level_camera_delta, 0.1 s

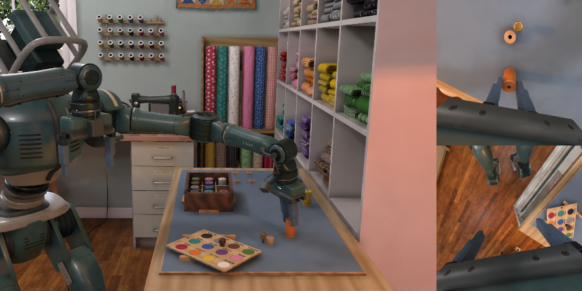R -299 293 1064, 0 100 0, 65 0 76, 110. L 215 501 1272, 15 99 8, -45 0 89, 29. Base. Camera 560, 0 22 98, 100 -1 0

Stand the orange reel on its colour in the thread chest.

R500500500 L500489500500500500471
